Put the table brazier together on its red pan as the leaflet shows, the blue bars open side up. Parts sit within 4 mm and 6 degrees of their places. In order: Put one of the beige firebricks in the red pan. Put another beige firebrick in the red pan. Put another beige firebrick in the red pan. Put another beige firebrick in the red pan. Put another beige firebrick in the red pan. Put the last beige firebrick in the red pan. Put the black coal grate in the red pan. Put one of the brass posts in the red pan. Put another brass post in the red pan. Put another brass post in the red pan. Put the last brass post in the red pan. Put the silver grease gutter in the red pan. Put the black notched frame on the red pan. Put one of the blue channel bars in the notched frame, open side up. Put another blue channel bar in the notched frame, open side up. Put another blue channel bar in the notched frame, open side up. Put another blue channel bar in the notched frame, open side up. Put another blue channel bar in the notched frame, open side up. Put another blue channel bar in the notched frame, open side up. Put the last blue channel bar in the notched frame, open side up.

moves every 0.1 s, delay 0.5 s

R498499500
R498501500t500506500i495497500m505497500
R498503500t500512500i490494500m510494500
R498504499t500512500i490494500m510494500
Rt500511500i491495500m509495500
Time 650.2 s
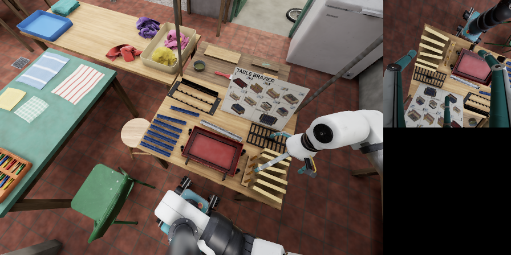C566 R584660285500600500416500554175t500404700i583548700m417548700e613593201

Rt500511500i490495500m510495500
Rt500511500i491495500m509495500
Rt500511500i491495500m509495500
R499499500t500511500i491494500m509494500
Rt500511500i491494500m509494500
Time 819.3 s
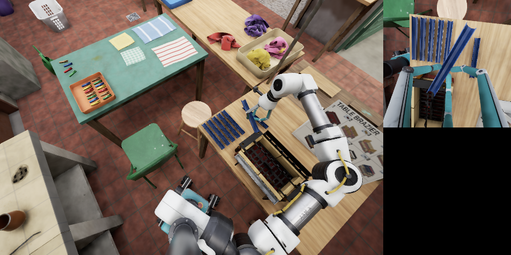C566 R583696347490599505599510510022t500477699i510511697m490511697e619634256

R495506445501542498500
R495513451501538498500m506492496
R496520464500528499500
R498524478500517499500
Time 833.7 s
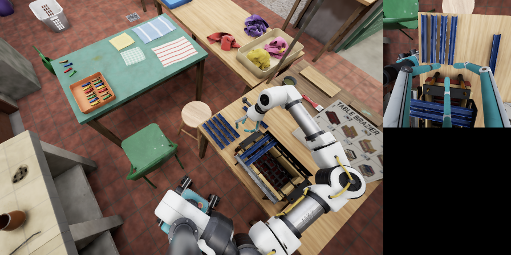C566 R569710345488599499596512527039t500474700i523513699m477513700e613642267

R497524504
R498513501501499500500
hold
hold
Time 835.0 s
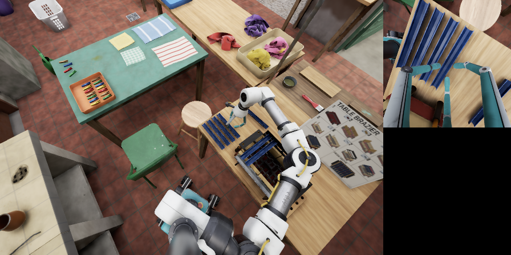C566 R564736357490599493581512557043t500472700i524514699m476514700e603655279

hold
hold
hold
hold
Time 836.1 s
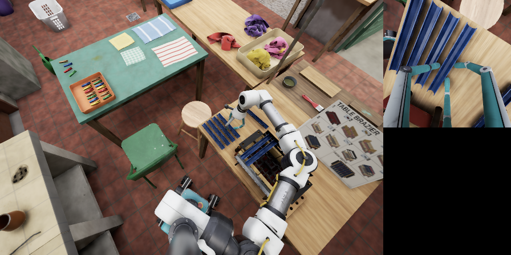C566 R563741357490599493581512557037t500475700i522513699m478513700e602658279

R499483499t500513496i492491497m508490497
R499468500t500512497i491492497m509492497
R499452500
R500440496500502500500
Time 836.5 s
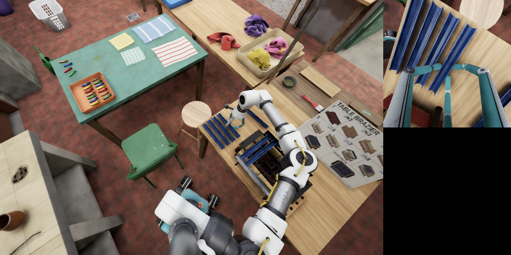C566 R563741357490599493581512557030t500477699i517512698m483512699e602658279

R503433491500506500500
R507433482501512500500
R512437472501518501500
R516443462502524501500
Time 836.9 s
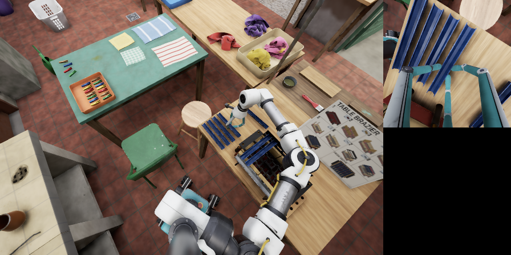C566 R563735357490599493581512557024t500477699i512511697m488511698e603653279

R520450454503530501500e538473449
R522457447504534500500
R524464442504538500500i495492498m505491497
R525471439504540500500
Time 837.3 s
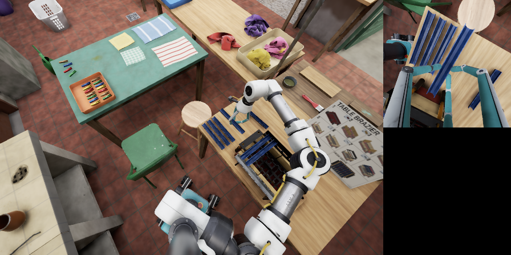C566 R565715354490599495585511551023t500477699i511511697m489511697e608642273

R526477438504542500500
R526483437504543499500
R525488436503543498500
R525494436503543498500e518497428
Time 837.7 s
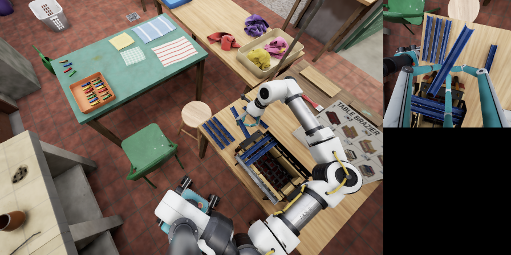C566 R572699340489599503597510521023t500477699i511511697m489511697e620634255

R525501437503543497500e514500430
R523507441502540497500e510503437
R520514448501536497500
R515519459501528498500
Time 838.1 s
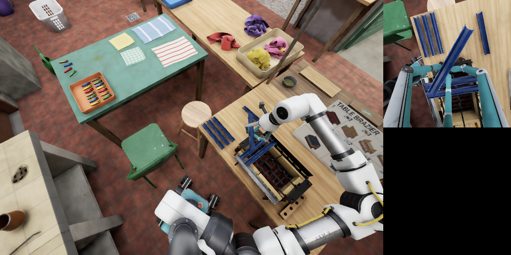C566 R581692321493599513596510475023t500477699i511511697m489511697e629631232

R510524472500520498500
R506521483500512499500i496491497m504490498
R502513492
hold
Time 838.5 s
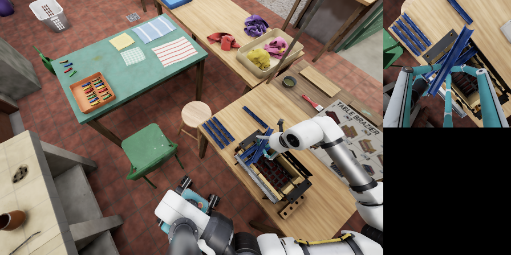C566 R590693302503598517575509435023t500477699i511511697m489511697e633631212

hold
Ri495493498m506493497
hold
hold
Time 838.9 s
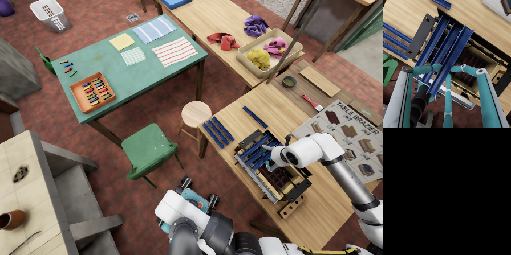C566 R594701293508598517559509420023t500477699i511510697m489511697e634635206

hold
R499504500
R499508500500501500500
R501512500
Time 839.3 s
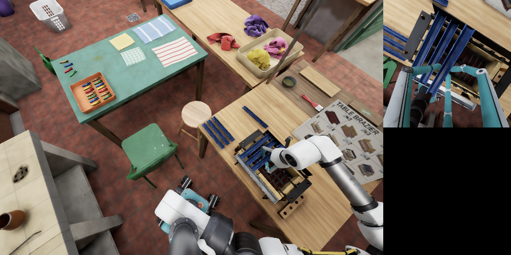C566 R594702292508598516558509419023t500477699i511511697m489511697e634635206

R501512501
R501512501500500501500
R501510501
R500507500
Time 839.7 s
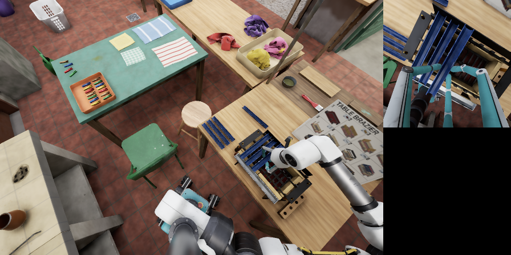C566 R594702293509598516558508419023t500477699i511511697m489511697e634636206

Ri494492497m504491498
hold
hold
Rt500510498i496494498m503494498
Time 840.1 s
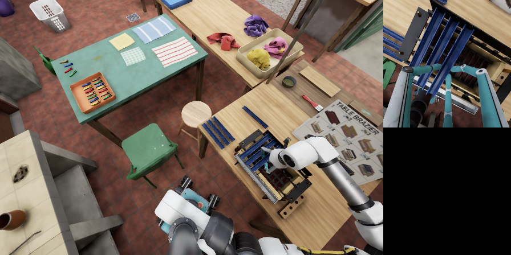C566 R595707293508598516558509419023t500477699i511511697m489511697e635638205

Rt500503499i499498499m501498499
Rt500499500i501500500m499500500
Rt500499500i501501500m499501500
Rt500499500i502501500m498501500
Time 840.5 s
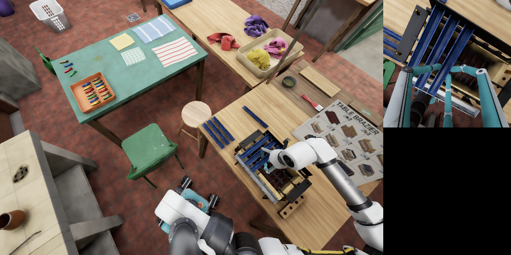C566 R595708293508598516558509419025t500475699i511511697m489511697e635638205

R499499500t500498500i502501500m497501500
Rt500498500i503501500
Rt500497500
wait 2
R499496499
R498487499t500498500
R498476500
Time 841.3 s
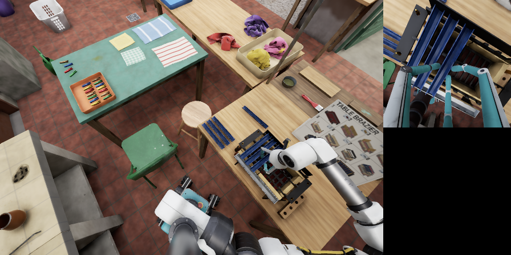C566 R595708293508598516558509419030t500473699i514513697m485513697e635638205

R496461503500498500500i501500500m498501500e497486500
R493451508500494500500t500502500i506501501m495501501e496481505
R484456522499483501500t500503501i507501502m494501502
R474470536498472502500m494500502
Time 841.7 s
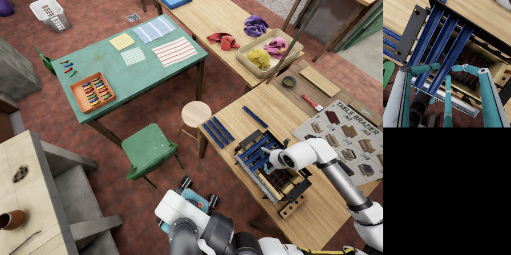C566 R595707293507598516558509419032t500472699i515513697m485513697e635638205

R467488548497463503500t500501500i503500501
R464502555497459503500
R462511556497458503500e490504561
R461517556497458502500i501500500m499500500e485506565
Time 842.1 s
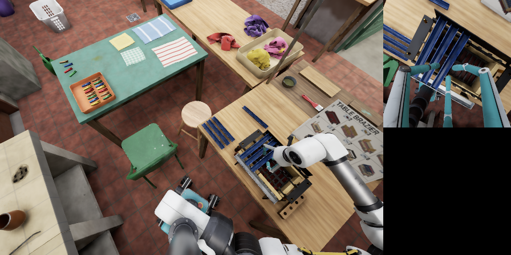C566 R593693297505598517566509425037t500473700i521514699m480514699e633632208

R462521555497458502500
R462525555497458502500
R463529554497459501500
R463532552497460501500
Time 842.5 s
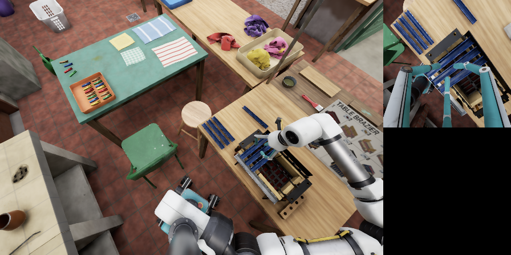C566 R583692311496599513589509455039t500474699i522513699m478513699e631631227

R464535550497462500500
R465539548497464500500
R468544544498467499500
R472548538498470499500
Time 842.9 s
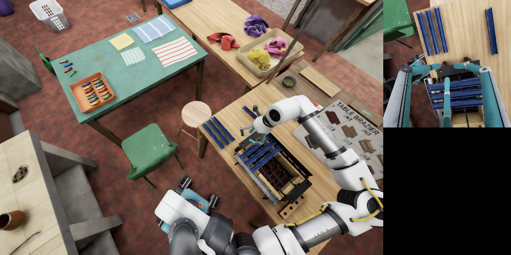C566 R571700328490599505599510500040t500474699i523513699m477513699e624634249

R479549528499478499500e471525533
R486549517500486500500
R493543509501493500500
R497536503
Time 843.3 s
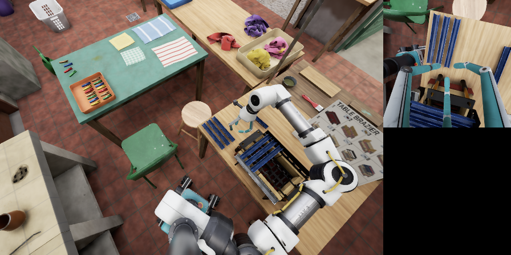C566 R560713343489599496591512539040t500474699i523513699m477513699e612642269

R498523500
R498512500
hold
hold
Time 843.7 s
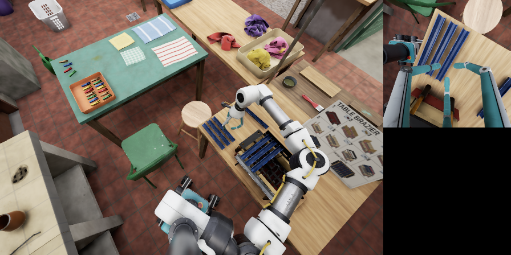C566 R555729350490599492582512556040t500474699i523513699m477513699e605650277

hold
hold
R498504499t500498500i502501500m498501500
R498509499
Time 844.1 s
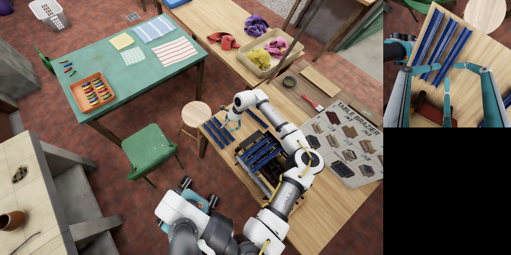C566 R555735351490599493581512557040t500474699i523513699m477513699e604653278

R498515499m499501500
R498517499
R499513499
R499507499
hold
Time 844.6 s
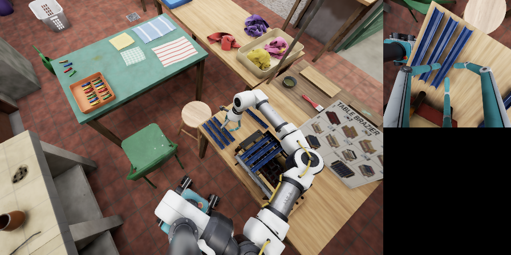C566 R555736351490599493581512557043t500472699i524514699m476514699e604654278

hold
hold
hold
hold
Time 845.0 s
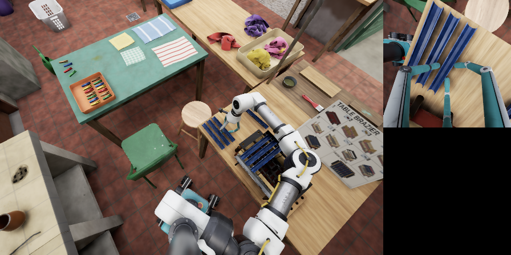C566 R555741350490599493581512557044t500472699i525514699m475514699e604656278

R499500500
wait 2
Rt500505500i496497500m505497500
Rt500511500i491494500m509494500
Rt500511500i490494500m510494500
Rt500501500i499499500m501499500
Rt500505497i496496497m505495497
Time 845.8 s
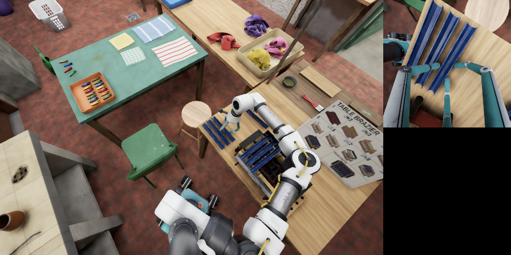C566 R555741351490599493581512557044t500472699i525514699m475514699e604656278

Rt500511496i491492495m510491495
Rt500514496i488490495m512490495
Ri491491497m509491496
R499492499t500514496i493491498m507490497
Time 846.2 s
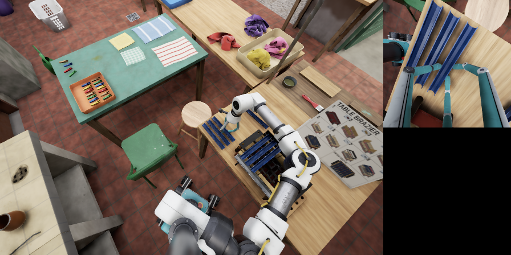C566 R555741351490599493581512557032t500476700i518512700m482512700e604656278

R499481500i495490498m505490498
R499464500i491492496m510492496
R498448499
R500436497500502500500
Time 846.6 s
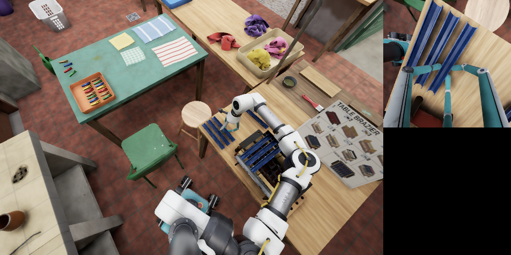C566 R555741351490599493581512557026t500477699i514511697m487511698e604656278

R503429492500505500500i494492497m505490497
R509430483501510500500e515463480
R516434472501517500500
R524442461502525500500i495491498m503489498
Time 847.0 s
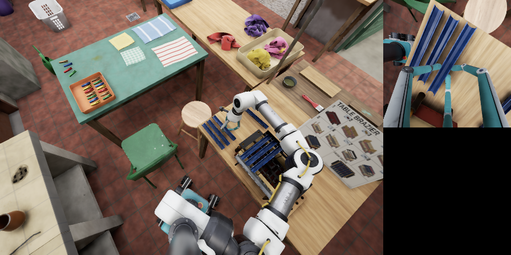C566 R555733351490599493581512557023t500477699i512510697m490511697e604652277

R530451452503531501500
R534461445504535501500
R536469441504538500500i497491497
R537477438504539500500
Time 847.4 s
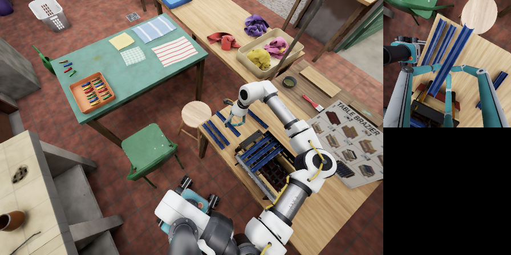C566 R558711346490599495586511549022t500477699i511510697m490511697e609640272

R538483437504541499500e532492421
R538489436503541499500e527496420
R538493436503542499500i497490498m504489497e522499418
R537498436503542498500
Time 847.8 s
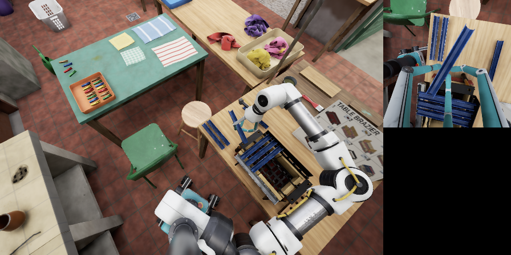C566 R568697331489599504598510515022t500477699i511510697m489510697e622633252

R537503438503542497500
R535508441502539497500i498490498m503488498
R532513446502536497500
R526516456501529497500
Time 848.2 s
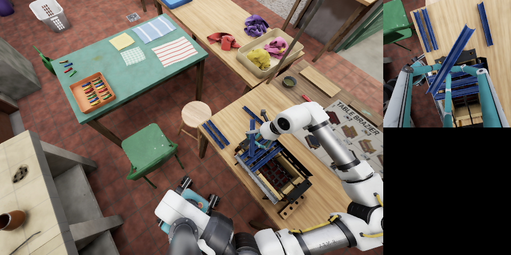C566 R581693311494599513595510471022t500477699i511510697m489510697e631631227

R518520467501522498500
R511518479500514498500
R505512489500508499500
hold
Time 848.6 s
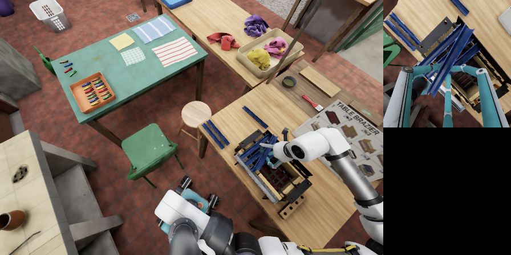C566 R594695293503598517573509433022t500476699i511510697m489510697e634635204

Ri499490498m502488497
hold
hold
R499503500500500501500
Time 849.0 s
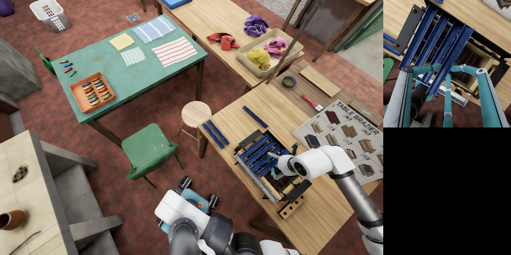C566 R599701284509598517559509420022t500476699i511510697m489510697e634639195

R500508500500500502500i499491499m501488498
R502511501
R502512501e500504492
R501511501
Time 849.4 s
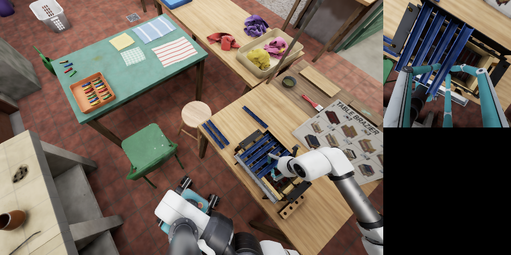C566 R600702284509598517558508419022t500476699i512509697m489509697e634639194

R501510500
R500507500
Ri500490498m501489498
hold
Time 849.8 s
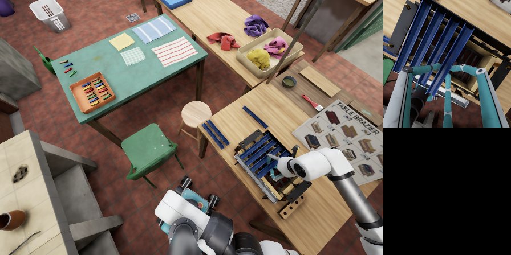C566 R600706284507598516558509419023t500476699i512509698m489509697e634641194

hold
R498500500t500508498i500495499m500494499
Rt500501500i499500500m500500501
Rt500499500i501501500m499500500
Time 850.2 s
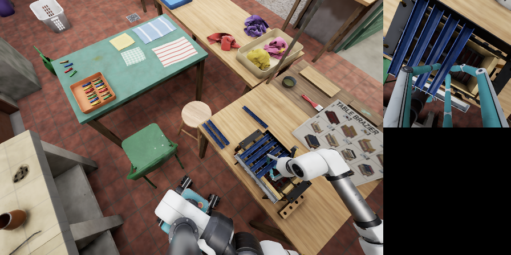C566 R601708285507598517558510419023t500475699i512509698m489509697e634642193

Rt500499500i502501500m498501500
Rt500498500i503501500m497501500
Rt500497500i503501500m497501500
Rm497501500
Rt500497500m498500500
R499498499t500497500m499500500
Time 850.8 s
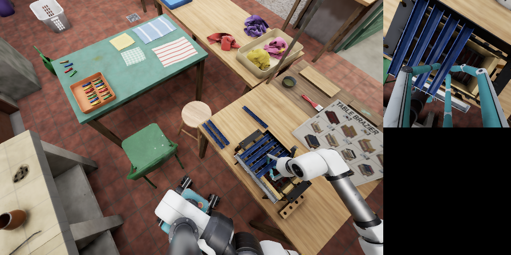C566 R601709285507598517558510419025t500474699i512510697m489510698e634642194

Rt500496500
R499492499
R498482500
R496468502500498500500
R493454506500496500500t500500501i501500500
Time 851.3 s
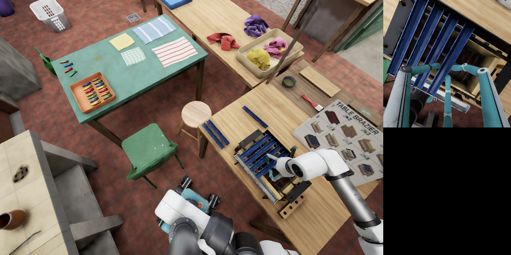C566 R601709285507598517558510419031t500473699i515511698m485512698e634642194

R485451514499489501500t500503500i506502501m495502501
R474457528498479502500t500504500i507502501m494502501e498477535
R464470540498471502500i506501502m494501502
R457483548497465502500
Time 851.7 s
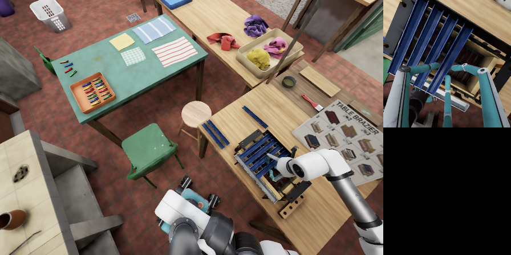C566 R601706285507598517558510419033t500469699i515511698m485511698e634641194

R454494551498463502500i501500501m498500501
R453502552497462503500
R453509552497462502500e488499567
R453514551497462502500e484503568
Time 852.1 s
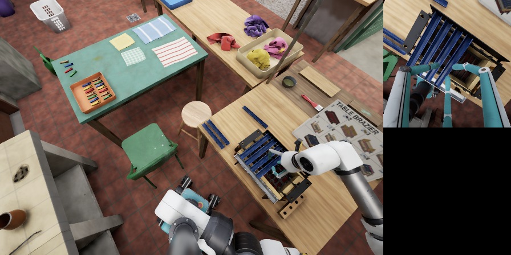C566 R596691290503599516569510428038t500472699i521513698m480513698e634633204

R454519550497463502500e481506566
R454523550497463501500
R456527549498464501500
R457531547498465500500
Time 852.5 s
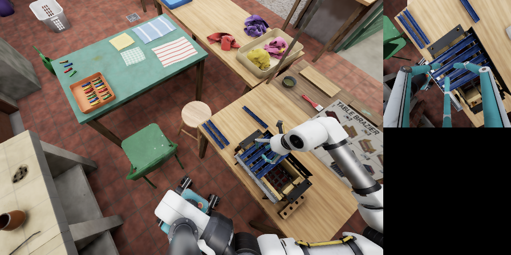C566 R581689306495599512592510461040t500473699i523513700m477513700e631630226

R458536544498467500500
R460541542498469500500
R464547538498473500500
R469552533499476499500
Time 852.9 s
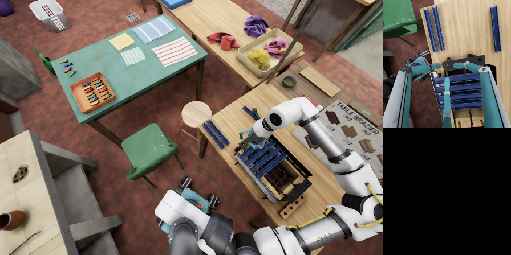C566 R567696322490599504599510501040t500473699i523513700m477513700e623632249

R475554526499481499500e473527533
R482553518500486499500
R488547511500491500500
R493541505
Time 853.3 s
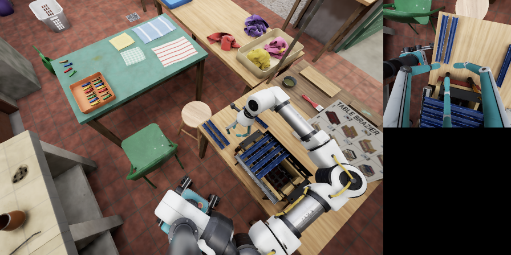C566 R554708335489599497592511537040t500473699i523513700m477513700e613639268

R496530502
hold
hold
hold
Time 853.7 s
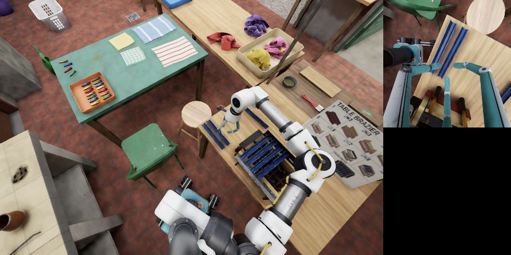C566 R547725343491599493583512555040t500473699i523513700m477513700e605648276

R499500500
hold
R499500500t500499500i502501500m498501500
R499506500
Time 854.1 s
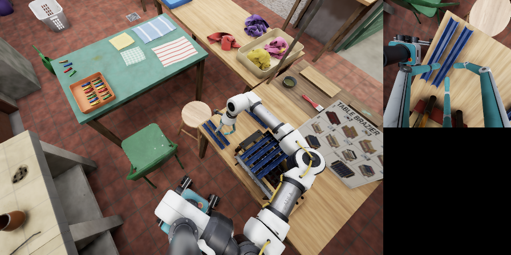C566 R546735344490599493581512557040t500473699i523513700m477513700e605652277

R499512500
R499516500
R499516500
hold
hold
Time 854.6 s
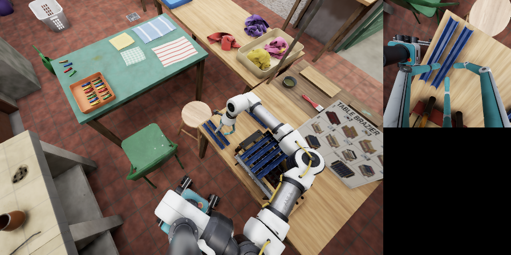C566 R546735344490599493581512557042t500472699i524514700m476514700e605653278

hold
R499500499
hold
hold
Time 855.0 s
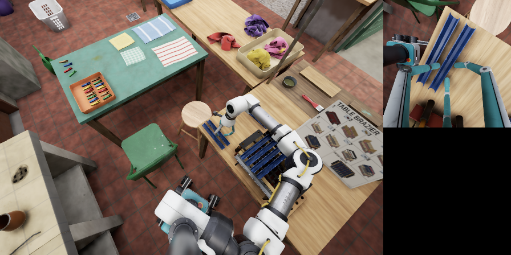C566 R546740344490599493581512557043t500472699i525514700m475514700e604655278

Rt500505501i495497500m505497500
Rt500510501i490494500m510494500
R498499500t500512500i489494500m511494500
Rt500503498i497498498m503498498
Rt500507496i495494496m505494496
Rt500511495i488491494m511491494
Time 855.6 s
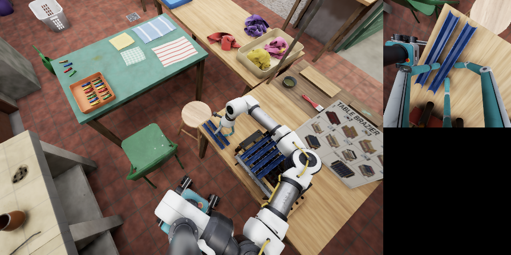C566 R546741344490599493581512557041t500473699i524514700m477514700e604656278

R499493500t500512496m512491495
R499482499t500513496i489491496m511491496
R499466500t500513497
R499449500
